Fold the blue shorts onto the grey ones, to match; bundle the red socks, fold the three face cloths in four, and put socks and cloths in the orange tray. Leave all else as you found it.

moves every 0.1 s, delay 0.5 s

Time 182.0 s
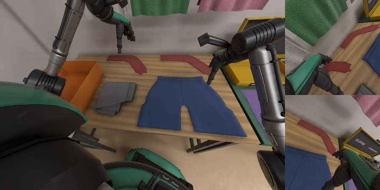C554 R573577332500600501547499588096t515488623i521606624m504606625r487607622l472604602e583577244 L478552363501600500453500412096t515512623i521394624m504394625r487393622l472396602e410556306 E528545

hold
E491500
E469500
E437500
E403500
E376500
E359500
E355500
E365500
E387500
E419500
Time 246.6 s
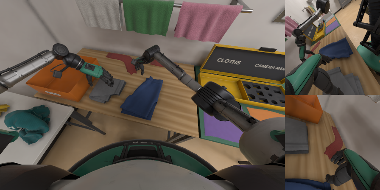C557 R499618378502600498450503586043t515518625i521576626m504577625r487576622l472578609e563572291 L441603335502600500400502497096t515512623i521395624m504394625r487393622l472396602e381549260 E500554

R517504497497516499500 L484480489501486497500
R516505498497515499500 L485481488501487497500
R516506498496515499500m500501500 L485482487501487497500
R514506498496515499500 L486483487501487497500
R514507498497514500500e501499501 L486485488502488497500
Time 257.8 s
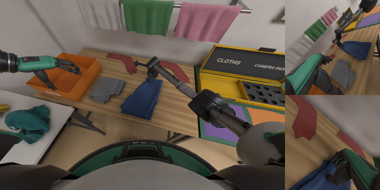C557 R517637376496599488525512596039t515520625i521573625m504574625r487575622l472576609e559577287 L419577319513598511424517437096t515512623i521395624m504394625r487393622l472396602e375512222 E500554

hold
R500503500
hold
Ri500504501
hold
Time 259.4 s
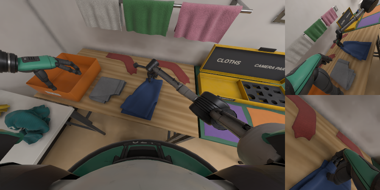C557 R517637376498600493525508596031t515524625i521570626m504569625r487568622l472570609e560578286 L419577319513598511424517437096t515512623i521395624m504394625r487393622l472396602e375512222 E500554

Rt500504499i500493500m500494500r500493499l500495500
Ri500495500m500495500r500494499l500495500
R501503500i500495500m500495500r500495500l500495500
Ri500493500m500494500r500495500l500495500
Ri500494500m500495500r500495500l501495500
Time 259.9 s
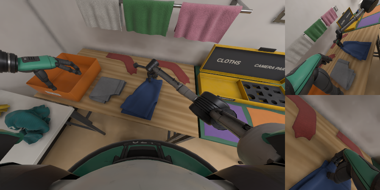C557 R517638376498600492525508596020t514527625i521562625m504562625r487559622l472562609e560578286 L419577319513598511424517437096t515512623i521395624m504394625r487393622l472396602e375512222 E500554

Ri500492499m501494500r501494500l501495500
R500504499i500492498m501494500l500495500
Rm500493499l500496500
Rt501508499i499496499m500498499r500498499
Rt502517496i499493497m500496497
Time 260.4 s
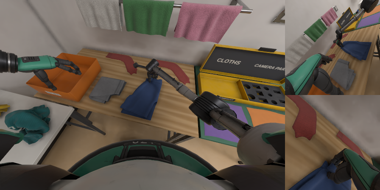C557 R517637376498600492525508596013t515527625i521555627m503555626r487551622l472555609e560578286 L419577319513598511424517437096t515512623i521395624m504394625r487393622l472396602e375512222 E500554

Rt502525493i498490496m501494497
Rt503527491i498489495m501493496
R501503499499500500500
R500503498498500501500m500494497
R500503497
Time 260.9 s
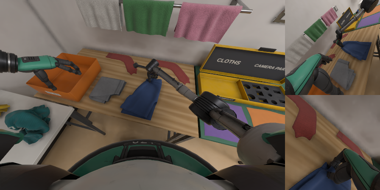C557 R517638376498600492525508596007t514527625i521547625m504551626r487547622l472549609e560578286 L419577319513598511424517437096t515512623i521395624m504394625r487393622l472396602e375512222 E500554

R500503497498501500500
R500503496498501500500
R500503496498500501500
R500503496498500501500
R499504496497500500500
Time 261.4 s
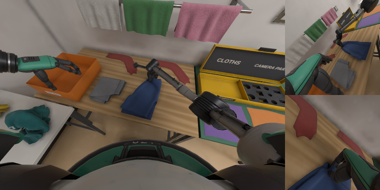C557 R516638375497599490525510596002t514532624i517548625m504549625r487547622l472549609e560578286 L419577319513598511424517437096t515512623i521395624m504394625r487393622l472396602e375512222 E500554

R499503496497500500500
R499503495
R499503495498500501500
hold
hold
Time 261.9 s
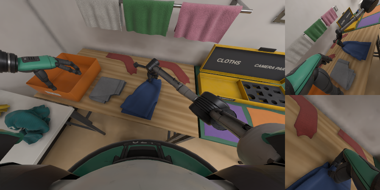C557 R516638374497599487525514596001t514532624i517548625m503549625r487547622l472549609e560578286 L419577319513598511424517437096t515512623i521395624m504394625r487393622l472396602e375512222 E500554

R500504498499500500500
hold
Ri502488495
hold
hold
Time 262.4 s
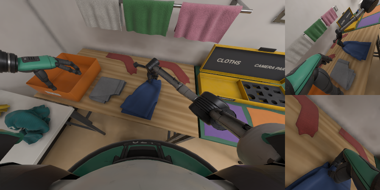C557 R516638372496599484525517595001t514532624i517548625m503549625r487547621l472549609e560578286 L419577319513598511424517437096t515512623i521395624m504394625r487393622l472396602e375512222 E500554

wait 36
R500496499500500500500
R500492498
R499488498501501500500
R499485498502501500500
R499482497502500500500
R499481497502500500500
R499480496502500499500
R499479496502500499500
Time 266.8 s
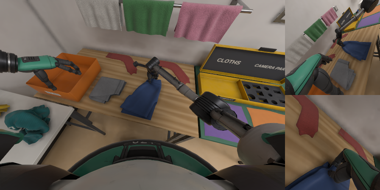C557 R516635372496599484525516595001t514533624i517548625m503549625r487547622l472549609e561578285 L419577319513598511424517437096t515512623i521395624m504394625r487393622l472396602e375512221 E500554

R498479494503500499500
R497479493503500499500
R497479492503500499500
R497479492503500499500
R497480492
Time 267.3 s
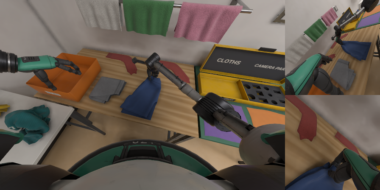C557 R515625370497599489526512596001t514533624i517548625m503549625r487547622l472549609e564579285 L419577319513598511424517437096t515512623i521395624m504394625r487393622l472396602e375512222 E500554

R497481491502500500500t504522493
R497481491502500499500
R497483491502500499500e505497501
R497484492502500499500t504523492i502486494m501493497
R498486492
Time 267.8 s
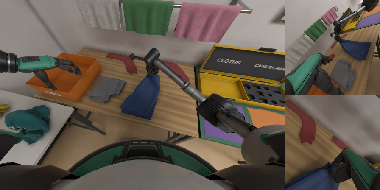C557 R514614366498600494526506596001t514533624i517548625m503549625r487547621l472549609e567579284 L419577319513598511424517437096t515512623i521395624m504394625r487393622l472396602e375512222 E500554

R497487492501500500500
R498489494502500500500t502523492i497487494m501492497
R499494496
hold
Ri494489495m502493496
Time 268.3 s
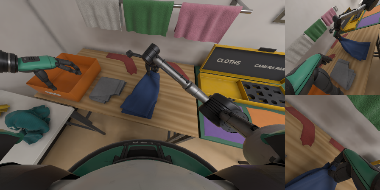C557 R512605362499600498526502596000t515534624i522549625m503549626r487547621l472549609e569578284 L419577319513598511424517437096t515512623i521395624m504394625r487393622l472396602e375512222 E500554

Rt501523491i493489495
hold
R500499500
Ri499485494
hold
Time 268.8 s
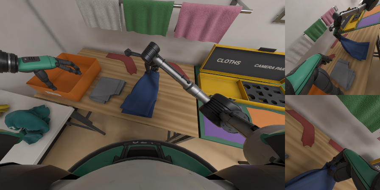C557 R512603360500600500526500596000t516534624i526548625m503548626r488547621l472549609e570579284 L419577319513598511424517437096t515512623i521395624m504394625r487393622l472396602e375512222 E500554

Rt503523492
hold
hold
hold
hold
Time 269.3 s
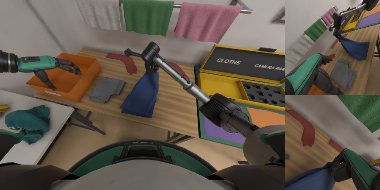C557 R512603360500600500526500597000t514534624i519549625m504549626r488547621l472549609e570578284 L419577319513598511424517437096t515512623i521395624m504394625r487393622l472396602e375512222 E500554

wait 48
R499496498
R498492496
R498489494501500499500
R498488494
R498488494
R498488494
R498488494501499500500
R497487493
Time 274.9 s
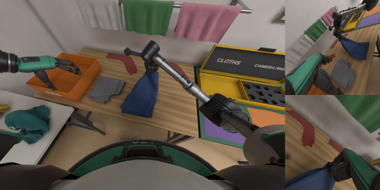C557 R511600359500600501526499597000t514534625i519549625m504549626r488547621l472549609e569578284 L419577319513598511424517437096t515512623i521395624m504394625r487393622l472396602e375512222 E500554

R498486493501500499500
R497485493
R497486493501500500500
R498485494501500500500
R498485494501500499500
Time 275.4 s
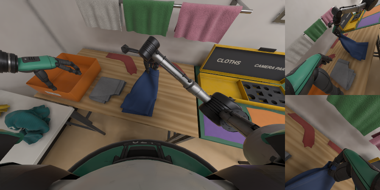C557 R510594355500600502525498597000t514534625i519549625m504549626r488547621l472549609e569578285 L419577319513598511424517437096t515512623i521395624m504394625r487393622l472396602e375512222 E500554

R498484493
R498483493501499500500
R498483493501499500500
R497483493501499499500
R497482493501500499500e499493506
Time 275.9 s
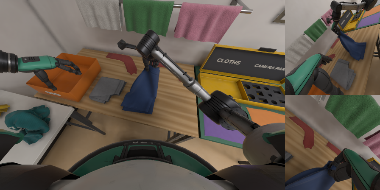C557 R509586352501600504526496597000t514534625i519549625m504549626r488547621l472549609e568576286 L419577319513598511424517437096t515512623i521395624m504394625r487393622l472396602e375512222 E500554

R497481493502500500500e499493506
R498482493502499500500e498494505
R498482494e500492507
R498482495501498499500e509480513
R499483496501498499500e513475513
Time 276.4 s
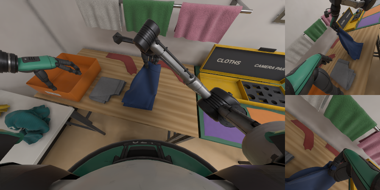C557 R507577348502600506525493597000t514534625i519549625m504549626r488547621l472549609e567574288 L419577319513598511424517437096t515512623i521395624m504394625r487393622l472396602e375512222 E500554

R500483498501498500500e511478510
R500483499501497500500e506485507
R501484500501495500500
R501483501501493500500
R501483502501491500500
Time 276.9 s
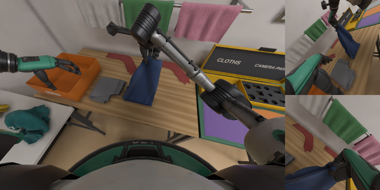C557 R506568345503600509522490597000t514534625i519549625m504549626r488547621l472549609e569566293 L419577319513598511424517437096t515512623i521395624m504394625r487393622l472396602e375512221 E500554

R500484501501489500500
R501485501501488501500
R501488501501488501500
R501491501501488500500
R501495501500489500500
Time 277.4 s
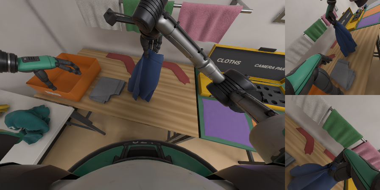C557 R506560346502599512512488599000t515534625i519549625m504549626r488547621l472549609e572560296 L419577319513598511424517437096t515512623i521395624m504394625r487393622l472396602e375512222 E500554

R501497501500489501500
R500498501500489501500
R500498501500489500500
R501498501500489500500
R501498500500488501500
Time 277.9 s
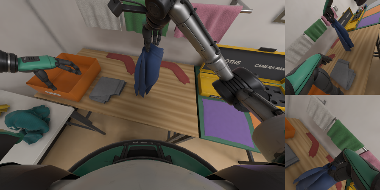C557 R507554346499599513490487599000t515534625i519549625m504549626r488547621l472549609e576559295 L419577319513598511424517437096t515512623i521395624m504394625r487393622l472396602e375512222 E500554

R501498500500488501500
R501499501500489500500
R500499501500489500500
R500499500500488500500
R501499500500488501500
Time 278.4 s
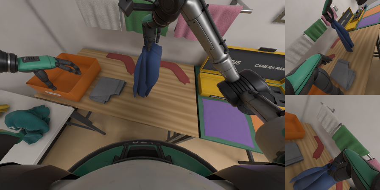C557 R507553347496599513470487594000t515534625i519550625m504549626r488547621l472549609e580560293 L419577319513598511424517437096t515512623i521395624m504394625r487393622l472396602e375512222 E500554

R501499501500489501500
R501499501500489500500
R500499500500489500500
R500499500500489500500
R500499500500490501500
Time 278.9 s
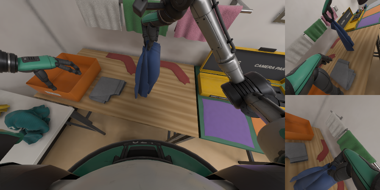C557 R507553347493599512451487586000t516534625i519550625m504548626r488547621l472549609e583561292 L419577319513598511424517437096t515512623i521395624m504394625r487393622l472396602e375512222 E500554

R501499500499490501500
R501499500499490500500
R501499501500490500500
R500499500500490500500
R500499500500491500500
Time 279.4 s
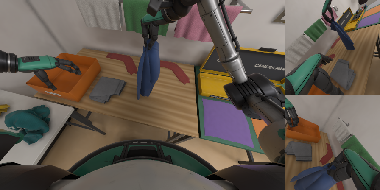C557 R507553347491599510435486575000t516534625i519550625m504548626r488547621l472549609e584561291 L419577319513598511424517437096t515512623i521395624m504394625r487393622l472396602e375512222 E500554

R500499500500492501500
R500499500500492501500
R500499500500492500500
R500499500
hold
